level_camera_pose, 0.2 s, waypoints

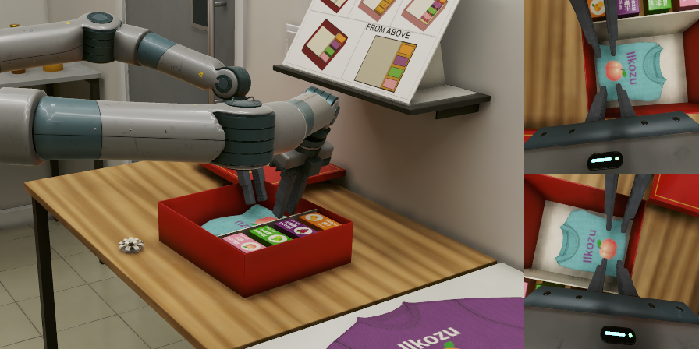R 59 642 1597, -22 94 27, 76 -1 65, 23. L -2 643 1668, 23 94 -26, -77 0 -64, 23. Base. Camera 714, 1 33 94, 100 -2 0
R515660649478594527576499565023 L499661667523594474423500436023 B500500500

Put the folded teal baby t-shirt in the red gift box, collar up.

R514658648479594528577498564023 L499658667523594474422502437023
